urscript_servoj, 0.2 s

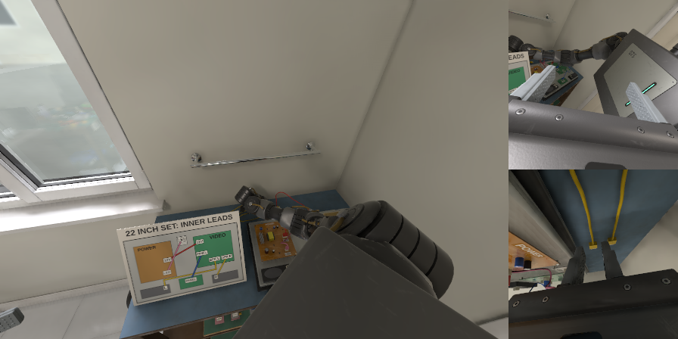R joints 22 31 -28 69 20 -107 -74, 461 -541 46, -30 -57 -76, 88 -47 0, 26. L joints 40 52 -16 140 -43 37 -66, 310 129 534, -26 -96 -7, -90 21 38, 110. Torso joints 856. Base. Head -46 38. Camera 111 -61 785, 55 -57 -61, -72 -70 0
servoj([0.3913, 0.5392, -0.4808, 1.2127, 0.3484, -1.8686, -1.2849]) # right
rq_move(195) # right
servoj([0.7045, 0.9131, -0.2735, 2.4509, -0.7556, 0.6521, -1.1556]) # left
rq_move(0) # left
set_torso([0.856])
set_base([0.000, 0.000, 0.0000])
set_head([-0.7984, 0.6612])

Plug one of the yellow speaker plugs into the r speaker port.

servoj([0.3930, 0.5512, -0.4980, 1.1368, 0.3468, -1.8416, -1.2538]) # right
servoj([0.7038, 0.9136, -0.2732, 2.4503, -0.7553, 0.6533, -1.1564]) # left
set_base([0.000, 0.000, -0.0004])
